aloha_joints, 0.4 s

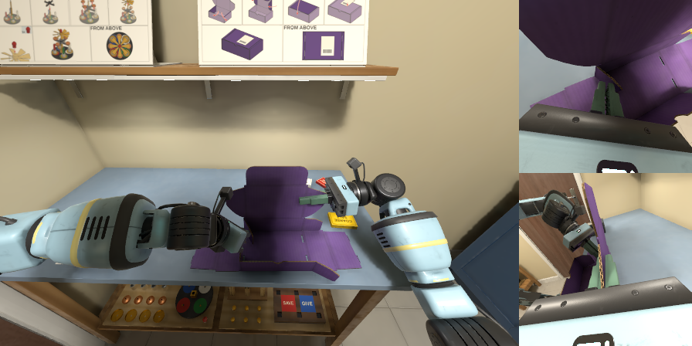R joints 73 20 -12 82 102 -86 -59, 589 -120 137, 2 99 -16, 100 -2 -4, 3. L joints 117 36 -95 117 48 -59 57, 547 46 49, 53 -37 -76, -58 -81 0, 4. Torso joints 307. Base. Camera 232 0 466, 83 0 -56, 0 -100 0
[2.036, 0.622, -1.665, 2.036, 0.831, -1.022, 1.002, 0.04, 1.270, 0.342, -0.203, 1.428, 1.789, -1.494, -1.034, 0.02, 0.307, 0.000, 0.000, 0.000]

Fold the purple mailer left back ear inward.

[2.021, 0.435, -1.641, 1.924, 0.745, -1.228, 1.272, 0.07, 1.263, 0.338, -0.208, 1.427, 1.779, -1.488, -1.033, 0.00, 0.306, 0.000, 0.000, 0.000]
